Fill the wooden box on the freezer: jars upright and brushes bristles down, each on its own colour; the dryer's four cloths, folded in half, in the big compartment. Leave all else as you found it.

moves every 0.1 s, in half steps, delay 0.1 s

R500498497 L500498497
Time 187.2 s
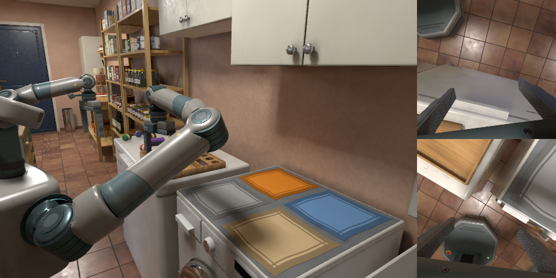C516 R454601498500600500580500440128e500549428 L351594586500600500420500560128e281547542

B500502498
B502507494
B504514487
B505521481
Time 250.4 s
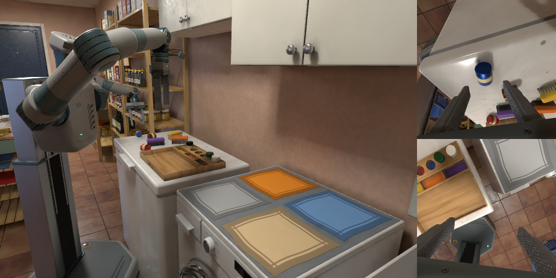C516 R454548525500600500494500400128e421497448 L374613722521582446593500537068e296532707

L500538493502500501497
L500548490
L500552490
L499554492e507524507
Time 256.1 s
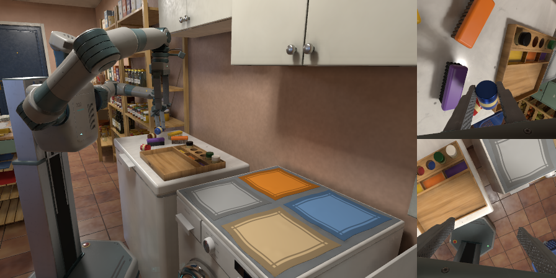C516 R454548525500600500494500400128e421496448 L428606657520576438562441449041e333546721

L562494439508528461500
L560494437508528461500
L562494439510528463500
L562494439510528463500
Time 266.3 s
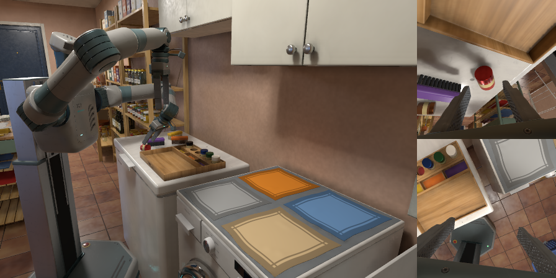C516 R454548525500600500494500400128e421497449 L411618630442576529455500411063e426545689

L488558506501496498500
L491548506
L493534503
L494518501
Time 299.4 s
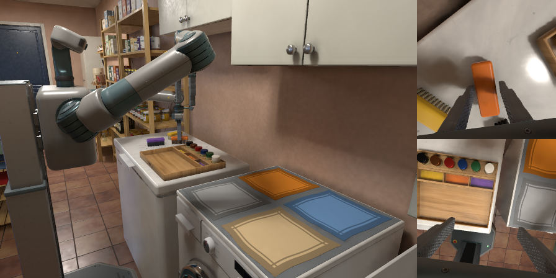C516 R476548545500600500550500413128e491496463 L453624674500600500507500400049e369547665

L500498497500500500497
hold
L500496497500500500497
hold
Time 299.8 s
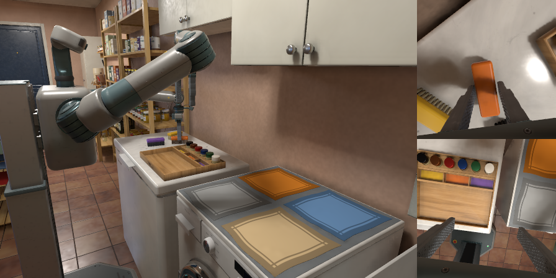C516 R476548545500600500550500413128e491496463 L453624675500600500507500400043e369547665

L500496497500500500497
hold
L500498497500500500497
hold
L500498497500500500497
L498498499500500500497
L498498499500500500497
L498498499500500500497
L500498497500500500497
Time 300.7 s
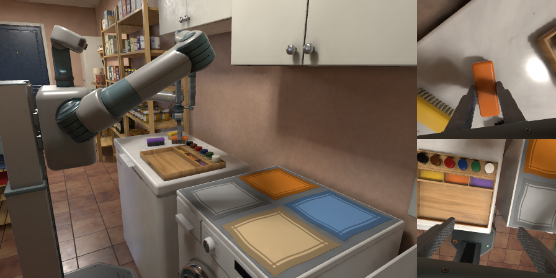C516 R476548545500600500550500413128e491496463 L453624675500600500507500400039e369547665

L500498497500500500497
L500498497501500498497
L500498497500500500497
L500496497500500500497
L500488497500500500497
L500476497
L498452496501500498497
L498430496500500500497
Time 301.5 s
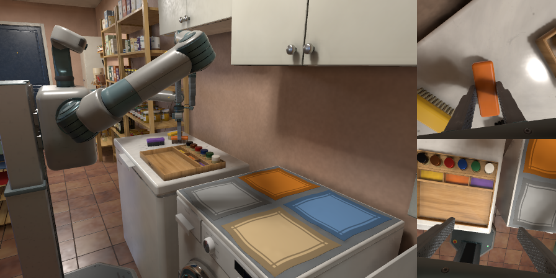C516 R476548545500600500550500413128e491496463 L454623675500600500507500400039e369547665

L497414493500502500497
L502410487500504500497
L509422460502514501497e514458491
L518440431502526501497
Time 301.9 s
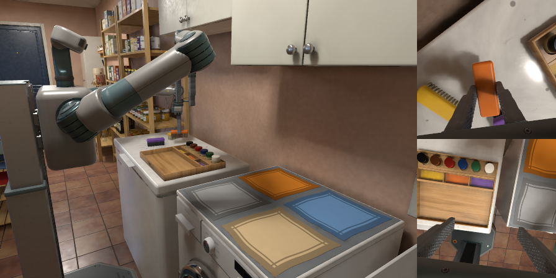C516 R476548545500600500550500413128e491496463 L453612674500600500507500400039e368542665

L526464403502536501497
L531480389500542500500
L533490383500544500500
L532494380498546499500
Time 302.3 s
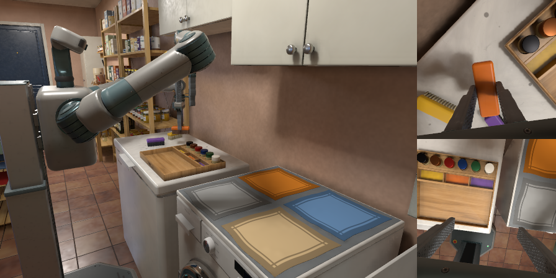C516 R476548545500600500550500413128e490497463 L457605662500600501490501401039e372537663

L532496380500546500500
L531498379499546502500
L532498377499546502500
L532498377499546502500
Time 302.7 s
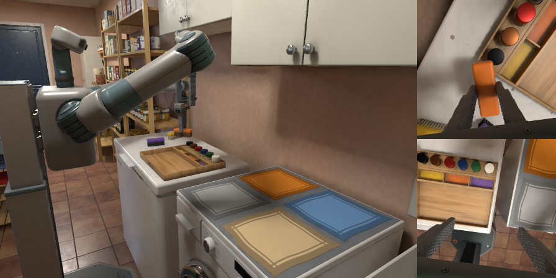C516 R476548545500600500550500413128e490497463 L463604643500600501465501406039e379537660

L532498377498548499500e566496466
L532498380498546499500e570494462
L532498380498546499500
L532498380500546500500
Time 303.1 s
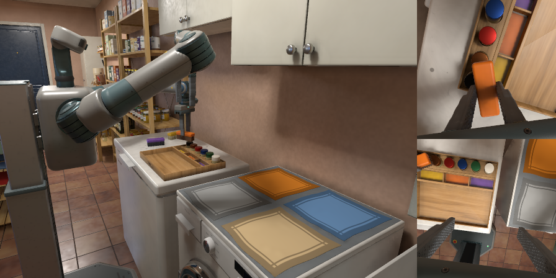C516 R476548545500600500550500413128e490496463 L468604624500600501442500418039e389536655

L532498377500548500500
L531502382500546500500
L529512392500542500500
L524526409498534499500
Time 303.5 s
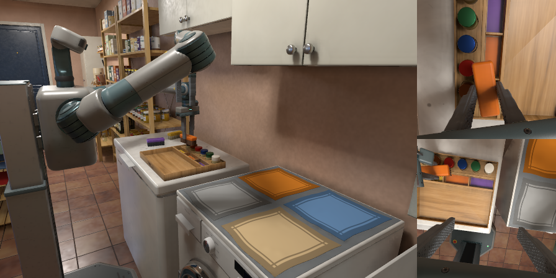C516 R476548545500600500550500413128e490496463 L474605605500600501423500436039e401536648

L516540437498524499500
L507550466
L501546486
L498536496
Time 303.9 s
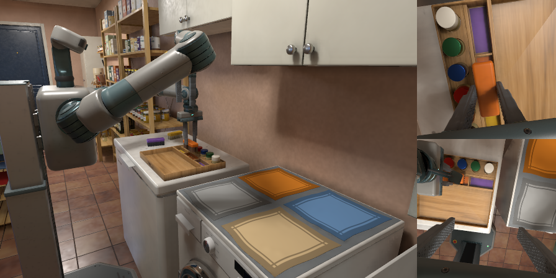C516 R476548545500600500550500413128e490496463 L477610593500600501414500449039e408539643

L498520499500500500497
L497508500500500500497
L498502499500500500497
L497498500500500500497
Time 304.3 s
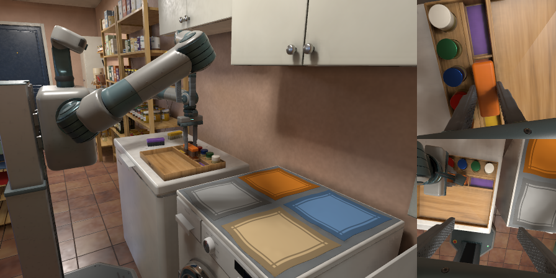C516 R476548545500600500550500413128e490496463 L477615593500600500414500449039e409542642

L497498500500500500497
L497498500500500500497
L498498499500500500497
L498498499501500498497
L498498499501500498497
hold
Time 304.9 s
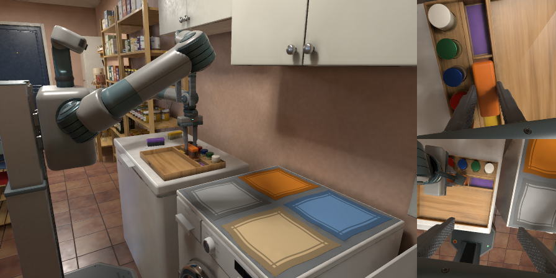C516 R476548545500600500550500413128e490496463 L477615593500600500414500449039e409542643

L497496498500500500500
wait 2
L497502500500500500497
L497506500500500500497
L498516503
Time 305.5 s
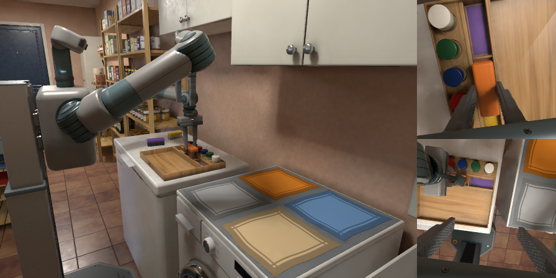C516 R476548545500600500550500413128e490496463 L477615593500600501414500450039e409542643

L498522503497500500500e499510502
L497528500e499514502
L497530500
L498524499500500500497
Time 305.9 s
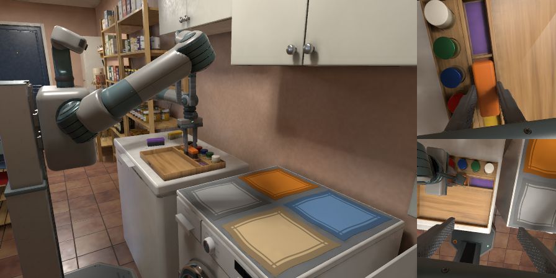C516 R476548545500600500550500413128e490497463 L477619593500600500414500449039e408543643

L498518499
hold
hold
hold
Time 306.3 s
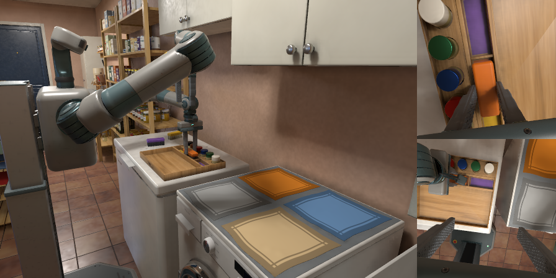C516 R476548545500600500550500413128e490497463 L477622593500600500414499449039e409545643

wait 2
L497498500500500500497
L497498500500500500497
L496500502500500500497
L496500502500500500497
L497498500500500500497
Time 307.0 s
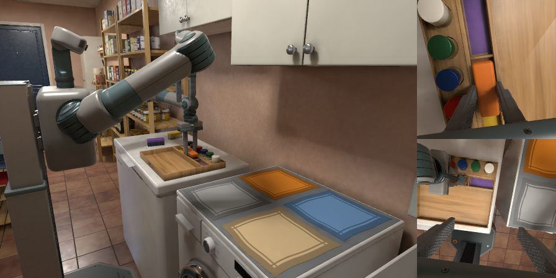C516 R476548545500600500550500413128e490497463 L477623593499600500414499449039e408545643

hold
L498498499500500500497
L498498499501500498497
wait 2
L497496500500500500500
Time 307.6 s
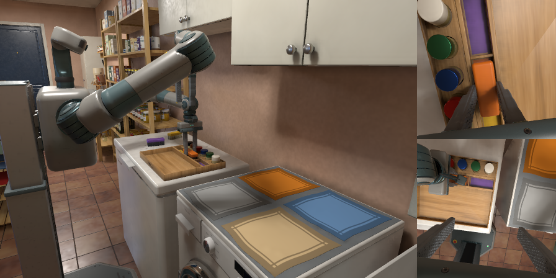C516 R476548545500600500550500413128e490497463 L477623593500600500414500449039e408545643

hold
hold
L498498499500500500497
L498498499500500500497
hold
L498498499500500500510
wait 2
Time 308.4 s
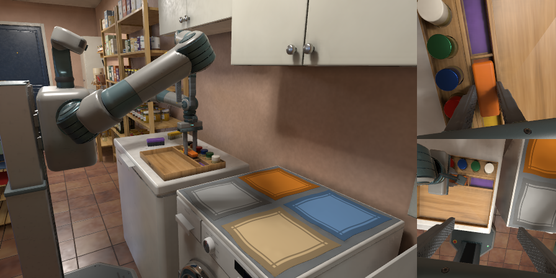C516 R476548545500600500550500413128e490497463 L477623594500600500414500449041e408545643

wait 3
L498490499
L498478499
L498456499
L496436502
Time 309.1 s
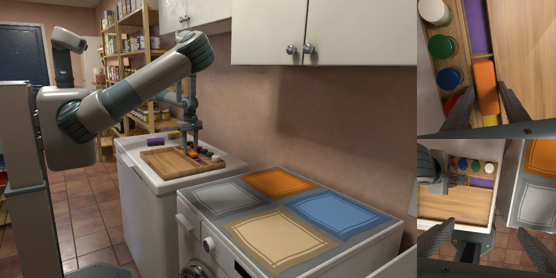C516 R476548545500600500550500413128e490497463 L477621594500600500414500449049e408545643

L492424514500494500500
L489422529500484500500
L481444553500472500500
L475466576500462500503
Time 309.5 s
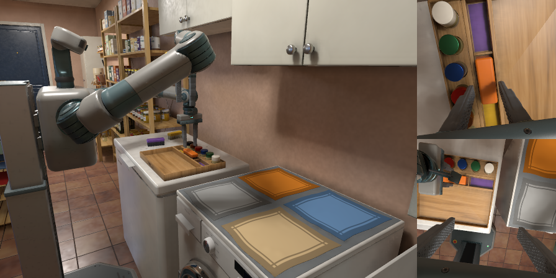C516 R476548545500600500550500413128e490497463 L476611595500600500415500447049e406539644

L469486591500456500500
L467494597500454500500
L467498597500454500500
L467498597500452500500e444500536
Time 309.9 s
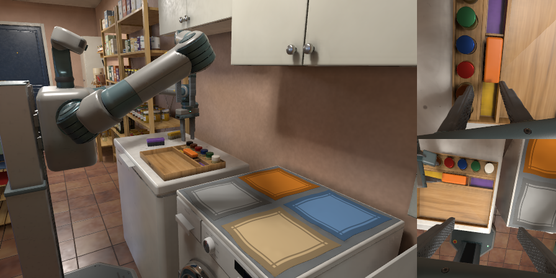C516 R476548545500600500550500413128e490497463 L472607608500600499429500430052e398538650

L467498597502452501500e444498533
L467498597502452501500e446498530
L468500598502452501503
L468498598500452500500
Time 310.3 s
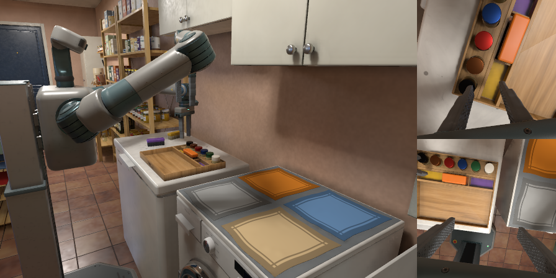C516 R476548545500600500550500413128e490496463 L467607624500600499450499413052e388537656

L467498597500452500500
L467498597501452498500
L468500595503452500500
L470500597502452501500
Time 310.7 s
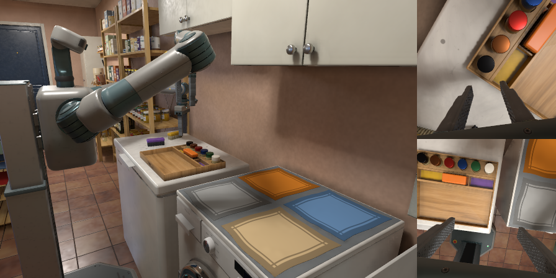C516 R476548545500600500550500413128e490496463 L462607640500600499475499403055e379538660

L470498597502454501503
L470498597500452500500
L467498597501452498500
L467498597501452498500e473500510
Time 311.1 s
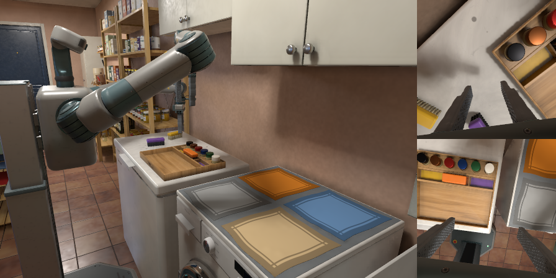C516 R476548545500600500550500413128e490496463 L458607656500600499501499400058e373539663

L467498597503452500500
L468498595502452501503
L468498595502452501500
L468498595500454500500
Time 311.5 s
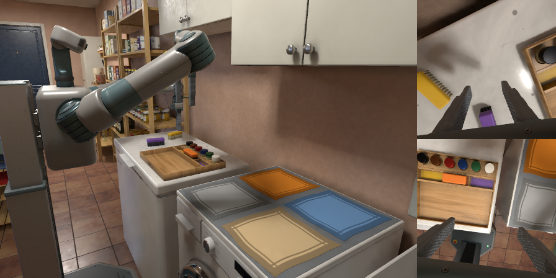C516 R476548545500600500550500413128e490496463 L453608671500600499527499404061e367539665

L468498595501454498500
L468498595503452500500
L468496595503452500500
L468498595502452501503
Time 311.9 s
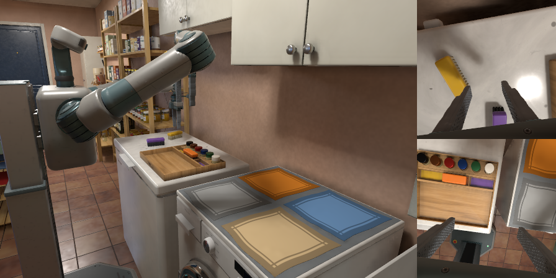C516 R476548545500600500550500413128e491496463 L448608687500600499551499414061e364540666

L470506592502454501500
L473516582502460501500
L482524556503472500500
L489526529
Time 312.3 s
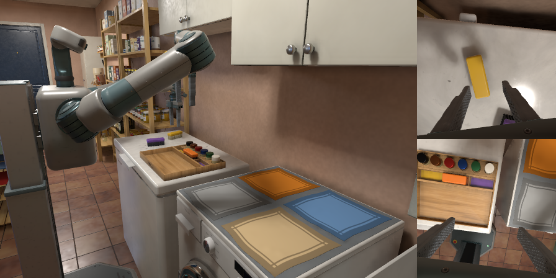C516 R476548545500600500550500413128e491496463 L443609702500600499572499430064e366541665

L496518509
hold
hold
L498498496500500500500
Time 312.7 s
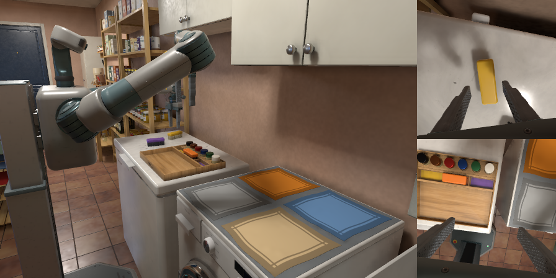C516 R476548545500600500550500413128e491496463 L442612706500600500576500435064e366543666

L498498496
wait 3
L501496496
L500496493
hold
hold
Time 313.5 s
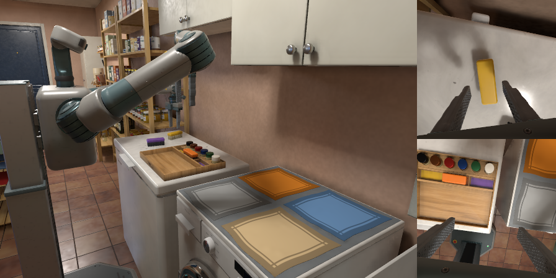C516 R476548545500600500550500413128e491496463 L442613706500600500576500435064e366543666

hold
L500502497
L500510497500500500497
L502524497
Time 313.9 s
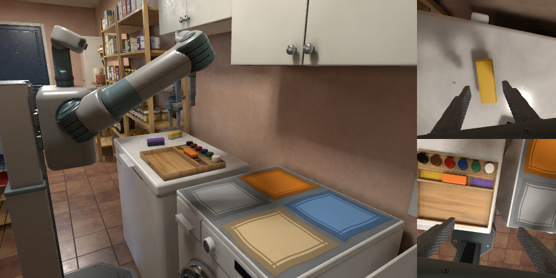C516 R476548545500600500550500413128e491496463 L442613706500600500576500435063e366543666

L502536497500498500497
L502546497
L502548497
L502540497
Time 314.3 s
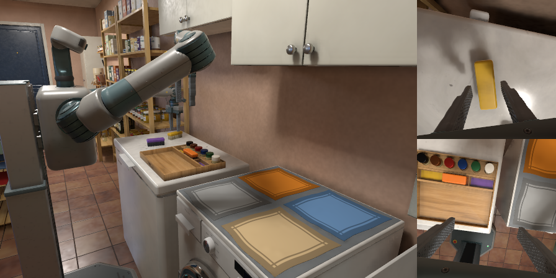C516 R476548545500600500550500413128e491496463 L442619706500600500576500435058e367546666

L501528496
hold
hold
hold
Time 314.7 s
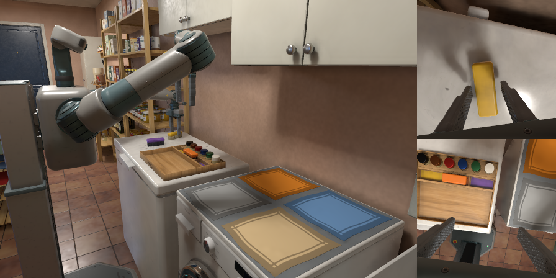C516 R476548545500600500550500413128e491496463 L443624706500600500576500436058e367549665

hold
L500498497500500500497
L500498497500500500497
hold
L498498496500500500497
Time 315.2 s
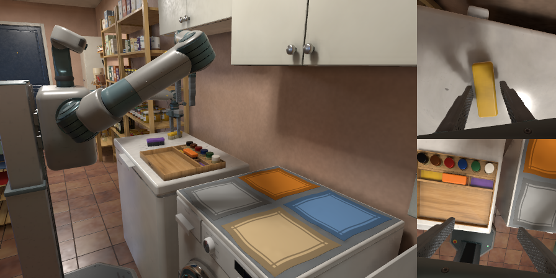C516 R476548545500600500550500413128e491496463 L443624706500600500576500436055e367549665

hold
L497496498502500501497
hold
L500496497500500500497
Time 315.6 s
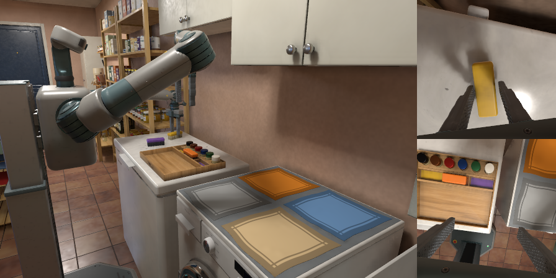C516 R476548545500600500550500413128e491496463 L443624706500600500576500436049e367549665

hold
L500498497500500500497
hold
L500496497500500500497
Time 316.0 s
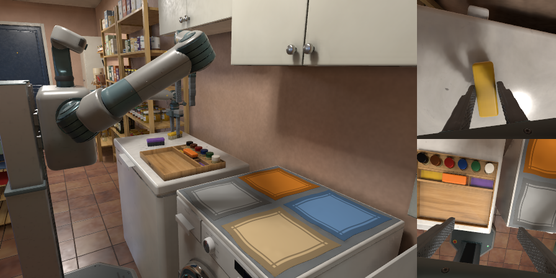C516 R476548545500600500550500413128e491496463 L443624706500600500576500436043e368549665

hold
L498496496501500498497
hold
L498498496500500500497
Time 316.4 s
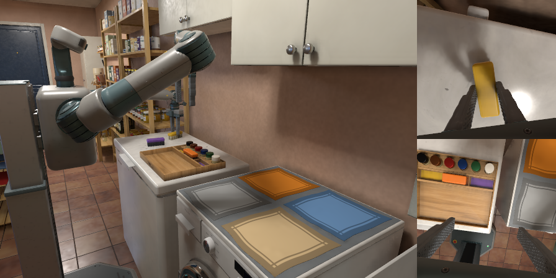C516 R476548545500600500550500413128e491496463 L443624706500600500576500436040e368549665

L500498497500500500497
L500498497500500500497
L500498497500500500497
L500496497500500500497
L500496497500500500497
L500496497501500498497
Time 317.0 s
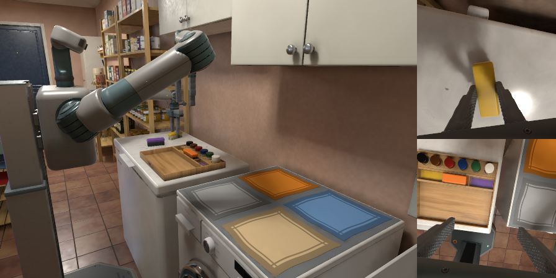C516 R476548545500600500550500413128e491496463 L443624706500600500576500436039e368549665

L500498497501500498497
hold
L500498497500500500497
L500498497500500500497e511496495
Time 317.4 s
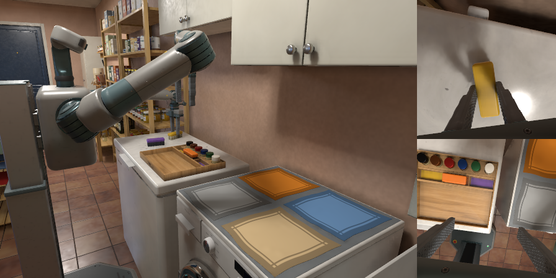C516 R476548545500600500550500413128e491496463 L443624706500600500577500436039e367549665

L500498497500500500497
hold
hold
hold
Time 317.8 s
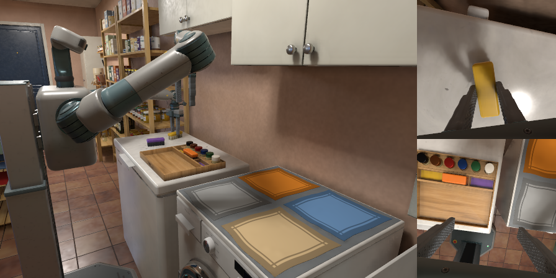C516 R476548545500600500550500413128e490497463 L443624706500600500576500436039e368548665

L497488498
L497476498
L500452497
L499430494500500500497
L500414493502502501497
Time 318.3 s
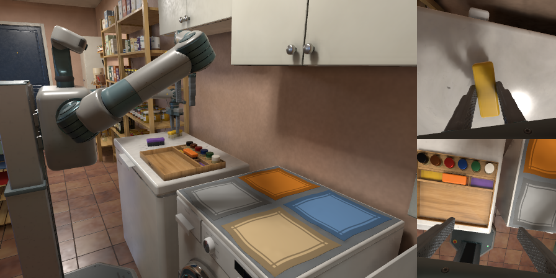C516 R476548545500600500550500413128e490497463 L443620706500600500577500436039e367547665

L502410487502506501497
L505422469500518500497
L509438450500530500497
L510462435500540500500
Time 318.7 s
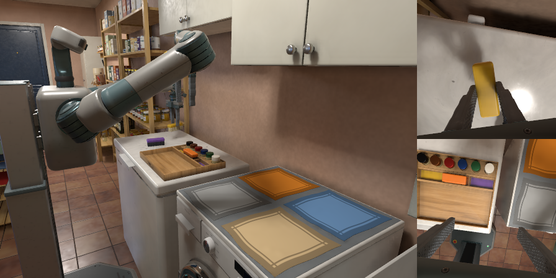C516 R476548545500600500550500413128e490497463 L443608703500600500573500432039e367541665

L513478428500544500500
L512490425500544500500
L514494426500546500500
L514496426500546500500
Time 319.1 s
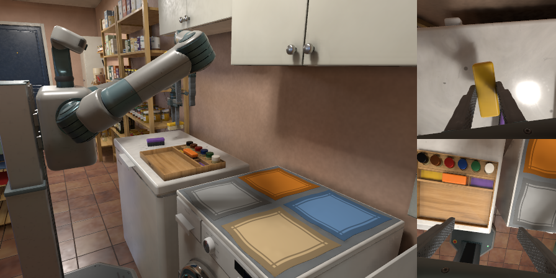C516 R476548545500600500550500413128e490497463 L446604693500600501555501416039e364539666

L515496425499546502500
L514496423497546500500
L514496423497546500500e512494497
L514498423498546499500
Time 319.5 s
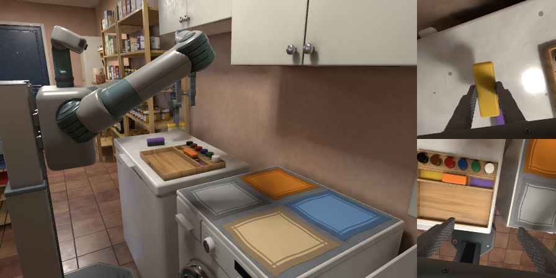C516 R476548545500600500550500413128e490497463 L448604681500600500532500405039e364539666

L515496425500546500500
L515498425500546500500
L514496426500546500500
L514498426500546500500
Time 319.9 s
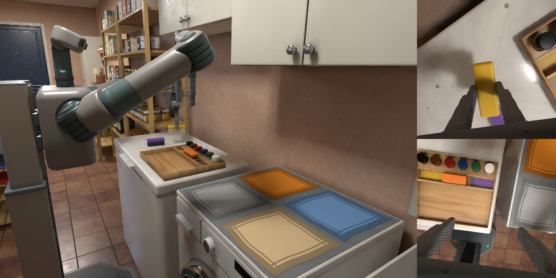C516 R476548545500600500550500413128e491496463 L450604669500600500506500400039e365537665

L515498425500546500500
L515498425500546500500
L514496423500544500500
L512496425500544500500
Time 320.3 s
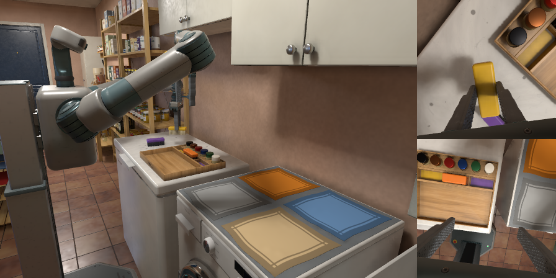C516 R476548545500600500550500413128e491496463 L453604658500600501481501402039e367538665

L512496425500546500500
L514498426499546502500
L514498426499546502500e534496487
L514498426499546502500e538494485
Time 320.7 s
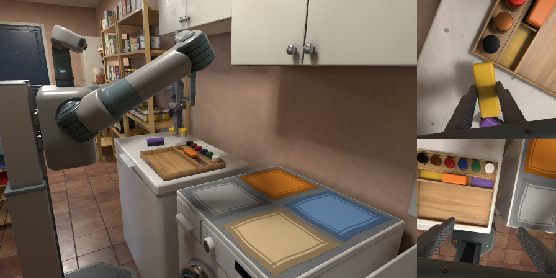C516 R476548545500600500550500413128e491496463 L455604646500600501457501410039e371537663

L515498425500546500500
L515496425500546500500
L515496425498546499500
L514498426498546499500
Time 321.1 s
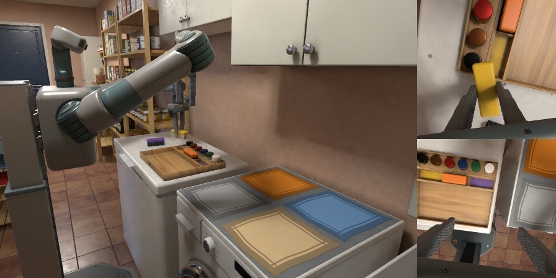C516 R476548545500600500550500413128e490497463 L458604635500600501435501424039e376536661

L514500426498544499500
L512512429500542500500
L510526438500538500500
L507542456500528500497
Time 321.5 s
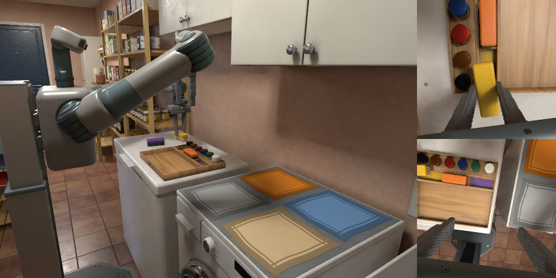C516 R476548545500600500550500413128e490497463 L460605624500600500419500442039e382537659

L503552475500516500497
L501546488500506500497
L499534494500502500497
L500518497500500500497
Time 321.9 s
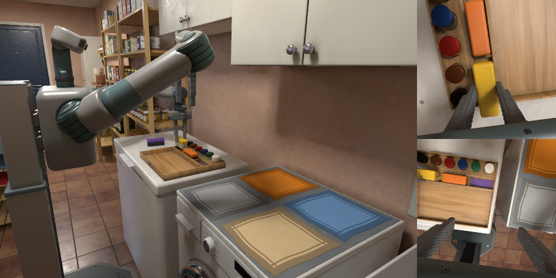C516 R476548545500600500550500413128e490497463 L461613620500600500414500450039e385541658

L498508499500500500497
L497502498500500500497
L497498498500500500497
L498498499500500500497
